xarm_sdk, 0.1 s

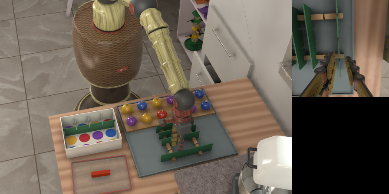R 818 -12 114, 0 0 -100, 99 -16 0, 23. Base. Camera 1717 -641 1557, -61 32 -73, 43 90 3
arm.set_servo_cartesian([818.3, -12.5, 113.6, 180.0, -0.2, 81.0])
arm.set_gripper_position(148)
base.move(0.0, 0.0, 0.0)

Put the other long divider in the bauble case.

arm.set_servo_cartesian([818.2, -7.7, 110.8, 180.0, -0.2, 81.0])
base.move(0.1, 0.0, 0.0)
